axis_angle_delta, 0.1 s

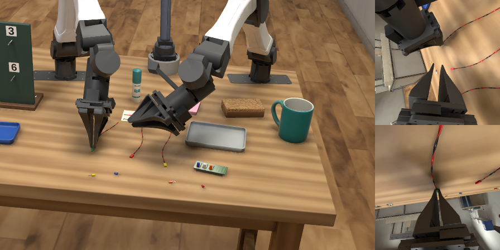R 478 -213 19, 60 -10 -79, 16 99 0, 5. L 486 -119 85, 20 -78 -60, -31 53 -79, 17. Camera 1660 -197 742, -86 15 -49, 13 99 8

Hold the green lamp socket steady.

right position: -0.1 -0.2 1.4; rotation: -0.05 0.25 0.97 8.3; gripper: 0.3
